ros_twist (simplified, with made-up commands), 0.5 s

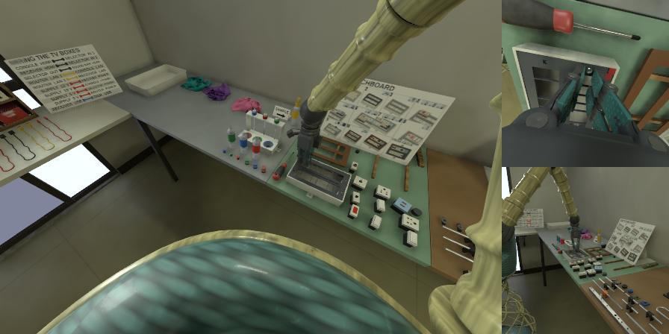R 657 -47 57, -5 -12 -99, 94 -35 0, 14. Base. Camera 123 23 601, 60 20 -77, 31 -95 0

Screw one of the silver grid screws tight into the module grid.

twist: {linear: {x: 0.036, y: 0.009, z: 0.002}, angular: {x: 0.02, y: 0.00, z: 2.06}}
gripper: {position: 0.014}
cmd_vel: {linear: {x: 0.000, y: 0.000}, angular: {z: 0.000}}
